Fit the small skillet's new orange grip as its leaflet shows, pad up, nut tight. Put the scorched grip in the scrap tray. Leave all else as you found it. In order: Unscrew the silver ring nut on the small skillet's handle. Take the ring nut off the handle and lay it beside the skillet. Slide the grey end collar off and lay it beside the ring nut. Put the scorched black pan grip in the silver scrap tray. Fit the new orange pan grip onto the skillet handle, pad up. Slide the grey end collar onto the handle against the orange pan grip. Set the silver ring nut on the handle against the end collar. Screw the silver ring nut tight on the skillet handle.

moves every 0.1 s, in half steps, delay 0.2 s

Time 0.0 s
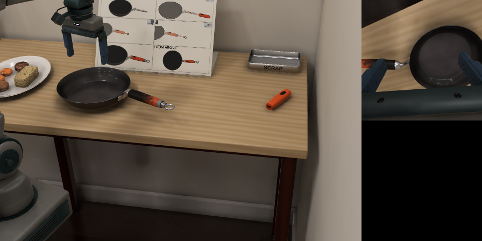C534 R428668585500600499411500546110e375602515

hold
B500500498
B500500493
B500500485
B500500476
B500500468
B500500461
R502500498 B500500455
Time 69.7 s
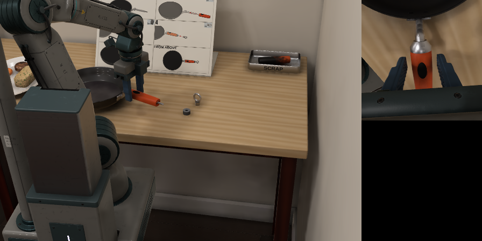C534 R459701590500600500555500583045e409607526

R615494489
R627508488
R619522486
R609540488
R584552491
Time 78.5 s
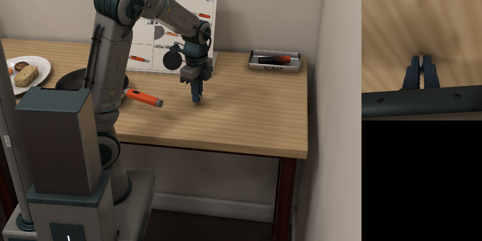C534 R507712598500600500557500582006e462606537

R485476483543466507500
R484492478552460507500
R482494478554458505500
R480492479554456505500
R478490477558454506500
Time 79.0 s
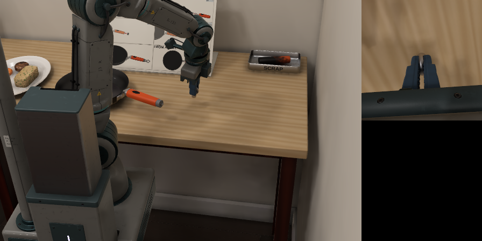C534 R504703594493596527539477589006e447603531

R477488473564450507500
R474486468568448508500
R473486464568446508500e594514472
R471486461568446508500e610524464
R472484457568448506500e617534457
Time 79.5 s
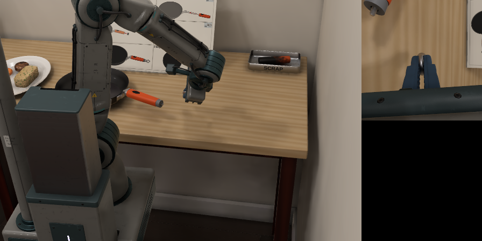C534 R498700587469569566506433574006e452603528

R472486457566446506500
R472486455566448508500
R474490456562450509500
R476496458554456507500
R483516474536470503500
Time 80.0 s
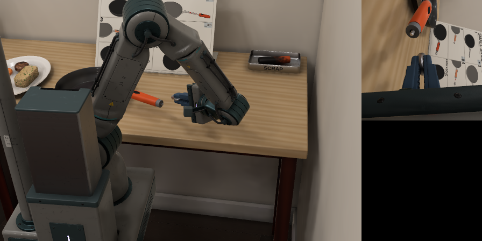C534 R490696576432522570489403519006e481612517

R489530492516488501500
R494526501
hold
hold
hold
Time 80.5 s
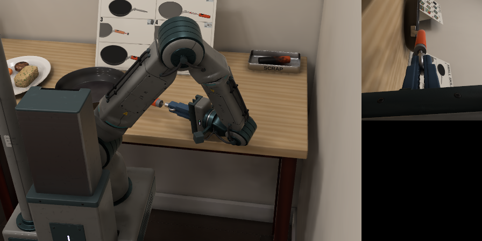C534 R486700571418501557491401489006e497623513

R493500503500498500500
R489498506
R486498509
R486500509
R491500506
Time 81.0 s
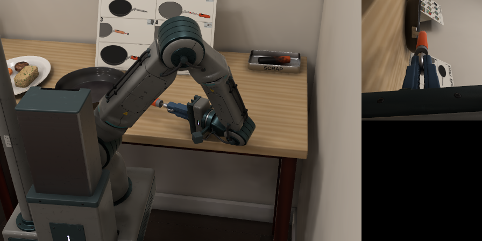C534 R485700571417502556491401490006e497623513

R495500503
R498500502
hold
hold
R498500502460502524500
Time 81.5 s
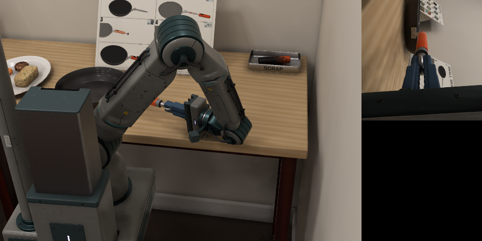C534 R483700573417501556491401489006e497622514

R498500502422502551500e493494523
R500500502403502564500
R500500500401502565500
R500500500401502565500
R500500500399502565500
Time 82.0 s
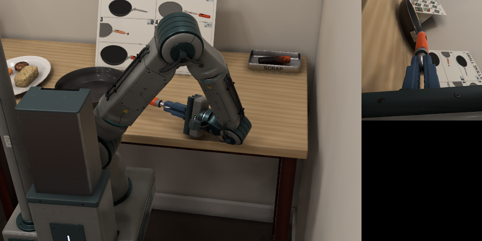C534 R483700573417501556521408532006e496622518

R500500500399502563500
R500500500399502563500
R500500500399502563500e491494523
R500500500399502563500
R500502500400502561500
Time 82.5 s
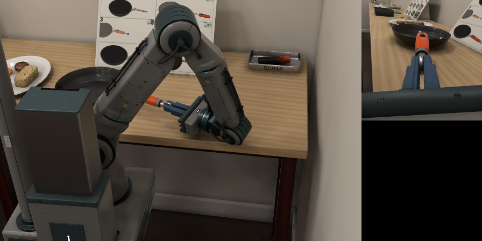C534 R483700573417500556556490582006e495620527

R500502500399502563500
R500500500401502563500
R500500500401502563500
R502500502401502565500
R502502502414502558540
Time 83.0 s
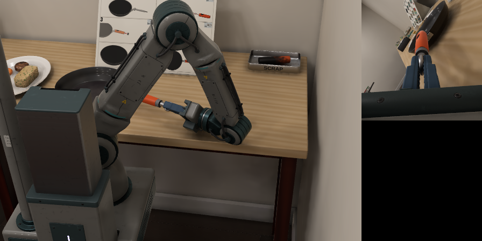C534 R483700573418501557533582546006e493620533

R500500500481500512540e500500498
R498500500555500462540
R498500498595500434515
R500500500603500429500
R500500500603498429500
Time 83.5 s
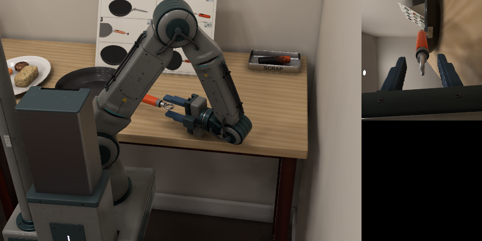C534 R483700573417501556512598516051e493620536

R500500500603498429500
R500500500603498429500e505502466
R500500500602498431500
R500500498602498431500
R500500500603498429500
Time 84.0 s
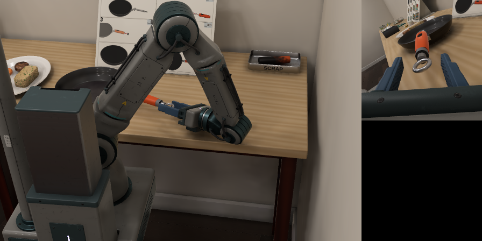C534 R483700573418502557555524580057e494620529

R500500500604498430500
R500500500604498430500e507508465
R502500500603498429500
R500500500595498434460
R500500500562498458460
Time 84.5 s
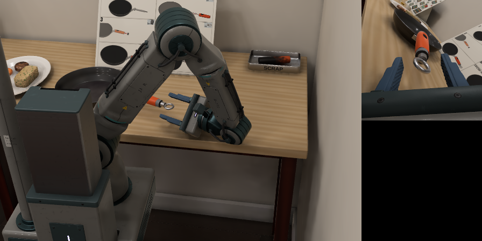C534 R483700573418501557536423553057e496621521

R500500500524498484460
R500500500502500498476
hold
hold
R500500500493500503500
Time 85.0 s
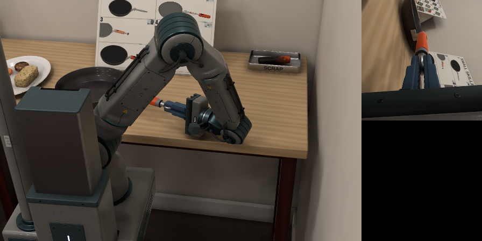C534 R483700573417501556507401512006e496622516

R500500500458502526500
R500500500420502551500
R500500500401502565500e492492529
R500500502396502568500
R500500500396502568500
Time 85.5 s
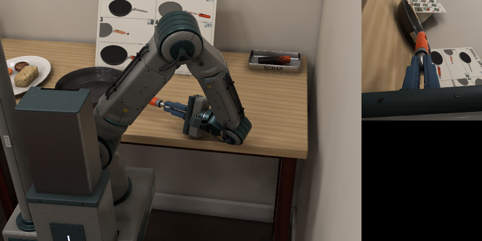C534 R483700573417501556520407531006e496621519

R500500502396502566500
R500502500394502566500
R498502500394502568500e491494525
R498500500394502568500
R498500500396500566500
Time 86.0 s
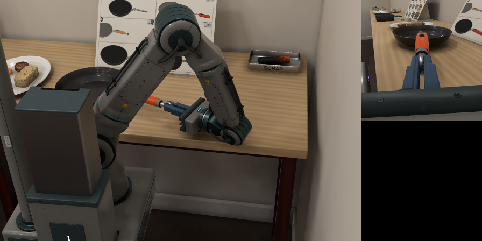C534 R483700573418500557557503582006e495620528

R500500502396500568500
R500502502396500568500
R500500500396500568500
R498500500403500564500e491498523
R498500500437500540500
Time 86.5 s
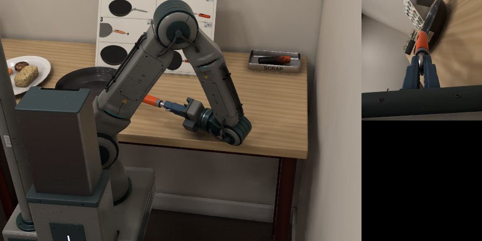C534 R483700573418500557523591533006e494620535

R498500500474500515500
hold
hold
R500500502541498470540
R500500502582498441540
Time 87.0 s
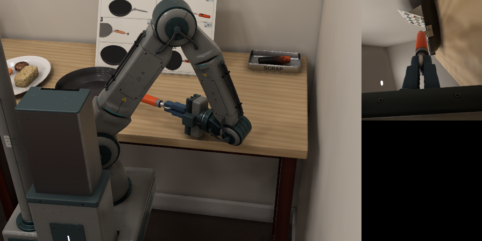C534 R483700573418501557493599488006e493620538

R498500500601498429540
R498500500603498429521e505498468
R500500500603498429500
R500500500603498429500
R500500500602498431500
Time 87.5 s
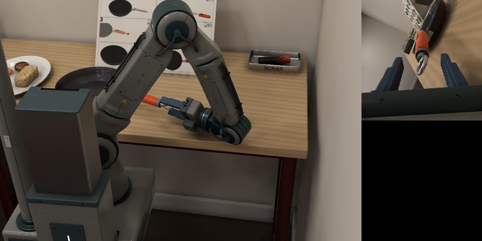C534 R483700573417501556535579549057e493620533

R500500500602498431500
R500500500603498429500e505504466
R500500500603498429500
R500500500603498429500
R500500500603498429500
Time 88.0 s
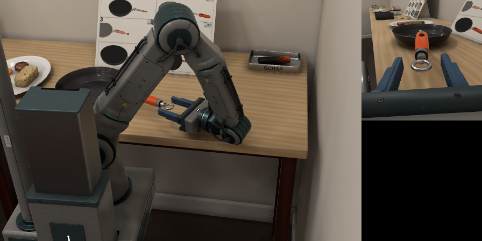C534 R483700573418502557555480581057e494620526

R498500500603498429500
R500500500597496434460e507508465
R500500500562498458460
R500500500524500484460
R500500500502500498482
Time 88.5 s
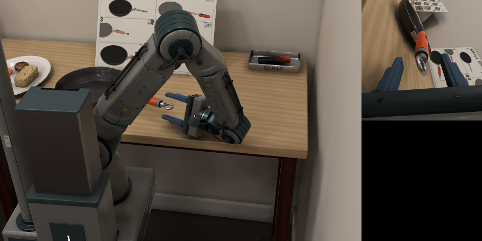C534 R483700573418502557513404523048e496621518

hold
R500500500
R500500500493500503500
R500500500458500526500
R500500500420502553500
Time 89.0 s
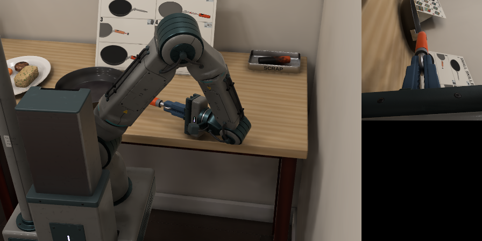C534 R483700573418501557507401512006e496622516

R500500500401502565500
R500500500396502568500
R500500502396502568500
R500500502396502568500
R498500500396502566500e491494525
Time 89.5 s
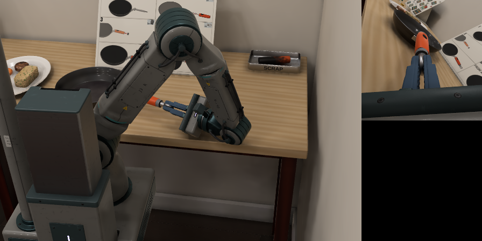C534 R483700573417500556545440566006e495621523

R498500500396502566500
R498500500394500568500
R500500502394500568500
R500500502396500568500
R498500500396500568500e491498525
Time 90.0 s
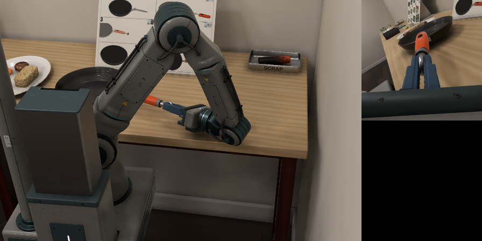C534 R483700573418500557551546573006e494620530

R498500500396500568500
R498500500410500559540
R500500502477500512540
R500500502553498462540
R498500498593498434518
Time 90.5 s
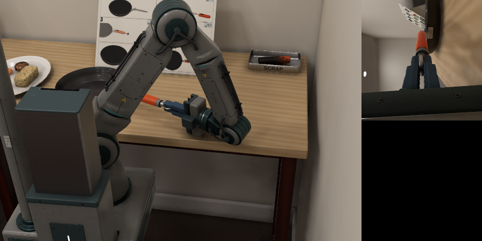C534 R483700573418501557501600501008e493620537

R500502498603498429500e507500467
R500500500603498429500
R500500500603498429500
R500500500604498430500
R500500500604496430500
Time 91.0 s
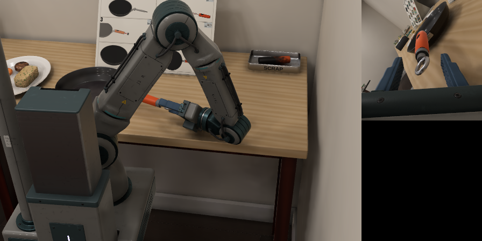C534 R483700573418502557540572556057e493620532

R500500500603498429500e507504467
R500500500602498431500
R500500498602498431500
R500500500603498429500
R500500500603498429500
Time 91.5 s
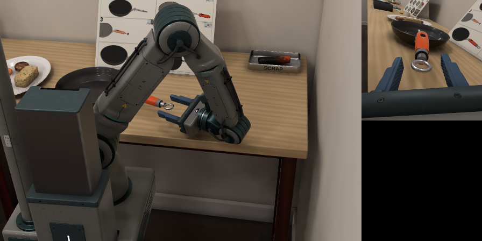C534 R483700573418501557551459575057e495620524

R500500500595498434460e505508464
R502500500562498458460
R500500500524500484460
R500500500505500497483
R500500500500500500500
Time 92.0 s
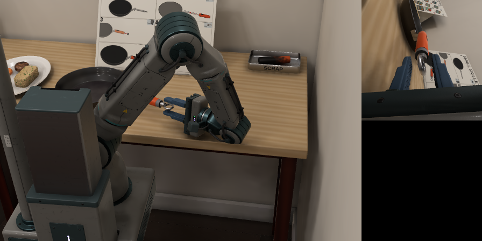C534 R483700573418502557508401514017e496621516

hold
R500500500491500504500
R498500500458500526500
R498500500420502551500
R500500502401502565500
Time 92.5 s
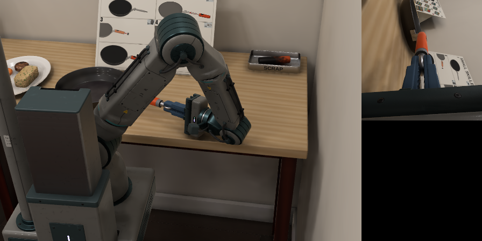C534 R483700573418501557508401513006e496622516

R500500502396502568500
R500500502396502568500
R500500502396502568500
R500502502394502568500e491494525
R498502500394500568500
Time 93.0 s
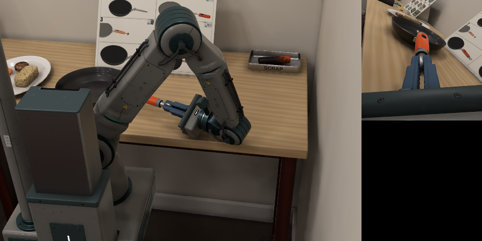C534 R483700573417500557552459575006e495621525

R498500500396500566500
R498500500396500566500
R498500500396500568500
R498500500394500568500
R500500502396500568500
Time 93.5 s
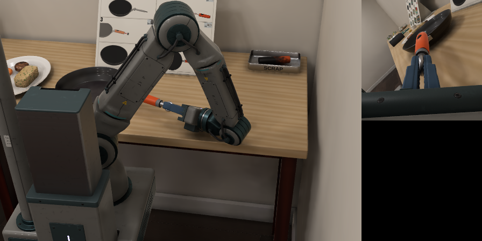C534 R483700573418500557544564563006e494620532

R500500502403500564500e494498521
R500502502437500540500
R498500500474500515500
R498500500
hold
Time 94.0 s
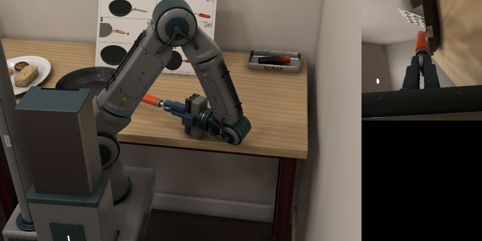C534 R483700573418501557494599490006e493620538

hold
hold
R498500500541498470540
R498500500582498441540
R500500500601498429534
R502500500602498431500
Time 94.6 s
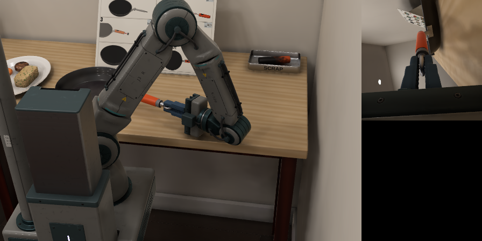C534 R483700573418501557500600498024e493620537

R502500500602498431500
R500500500603498429500e505502466
R498500500603498429500
R500500500604498430500
R500500500604498432500
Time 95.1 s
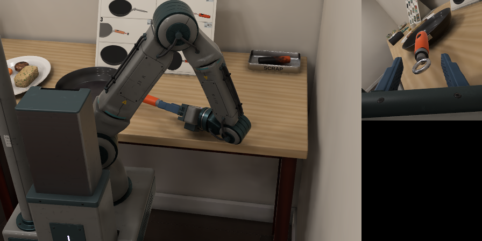C534 R483700573417502556551546573058e494620531

R500500500602498431500
R500500500603498429500e505504466
R500500500603498429500
R500500498603498429500
R500500500595498434460
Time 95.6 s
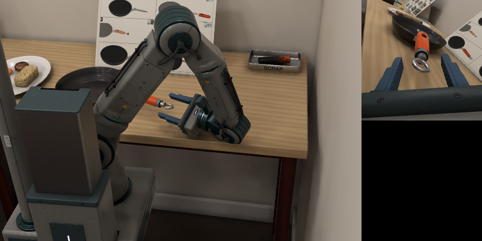C534 R482700573417501556544440566058e495620523

R500500500562498458460
R500500500524500484463
R500500500504500499500
hold
hold
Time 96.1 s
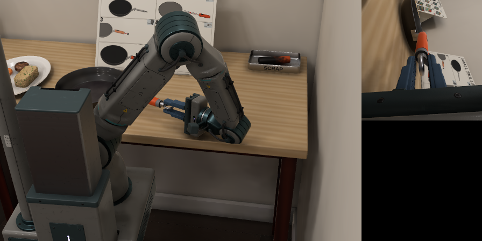C534 R483700573418502557506401512016e496621517

R500500500491500504500
R500500500458500526500
R500500500422500551500
R500500500401500565500e492494527
R500500500396502568500
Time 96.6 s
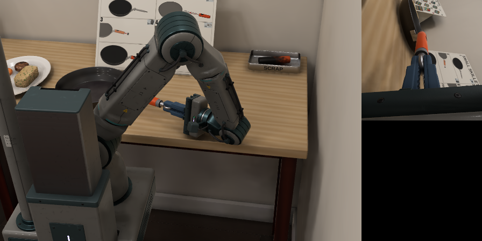C534 R483700573418501557515404523006e496621518

R500500500396502568500
R500500500396502568500
R500500500394502568500
R500500500394500568500
R500500502396500568500
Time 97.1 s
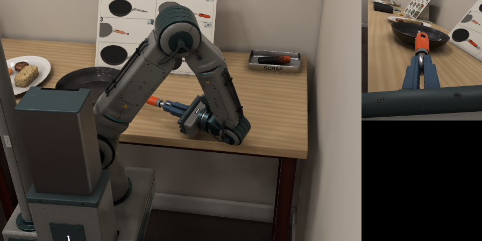C534 R483700573418500557556480581006e495620526

R500500500396500566500e491496523
R498500500396500566500
R498500500396500568500
R498500500396500568500
R498500500408500559540
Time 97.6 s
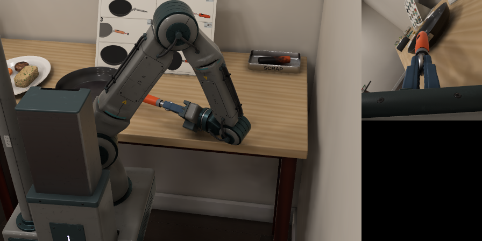C534 R483700573418500557535580549006e494620533

R498500500477500512540
R500500502553498462540
R500500500595498436513e505498468
R500500500603498429500
R500500498603498429500
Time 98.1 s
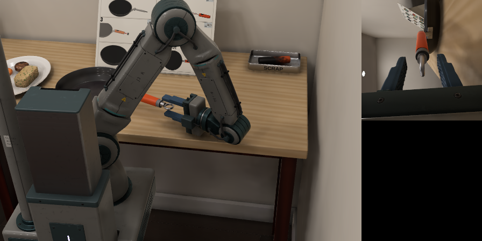C534 R482700573418501557512598516051e493620537

R500500500603498429500
R500500500604498430500
R500500500604498430500e507502469
R500500500602498431500
R500500500602498431500
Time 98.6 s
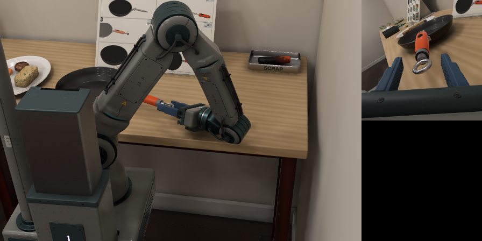C534 R482700573418502557555524580058e494620529

R500502500603498429500
R500500500603498429500e505504464
R500500500603498429500
R500500500595498434460
R500500500562498458460
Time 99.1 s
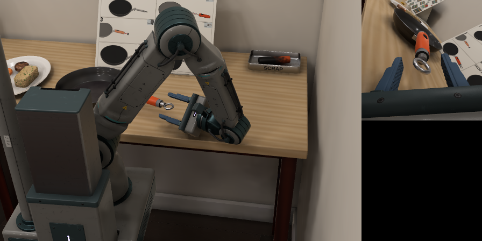C534 R482700573418502557535423554058e495621521

R500500500524498484460
R500500500
R500500500500500500500
hold
R500500500491500504500
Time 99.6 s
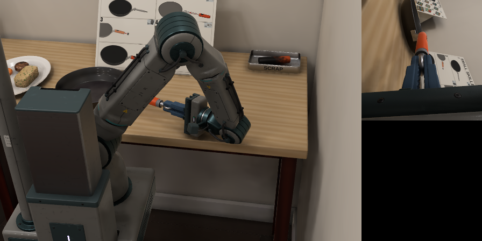C534 R482700573417501556507401512006e496622517

R500500500457502528500
R500500500420502551500
R500500500401502565500
R500500500396502566500
R500500500394502566500e488492526
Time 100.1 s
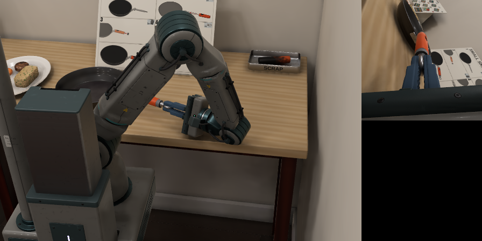C534 R482700573417500556526411539006e496621520

R500500502394502566500
R500500500394502566500
R500500500396502568500
R500500500396500568500
R500500500396500568500
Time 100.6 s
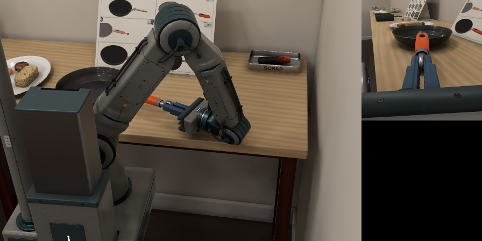C534 R482700573418500557557503582006e495620528

R498500500396500568500
R498500500396500568500e491498523
R498500502396500568500
R500500502403500564500
R498500502437500540500
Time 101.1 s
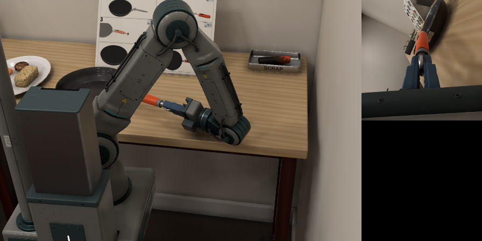C534 R483700573418500557523591533006e493620535

R498500500474500515500
R498500500
hold
R500500502506500493540
R500500500539500469540
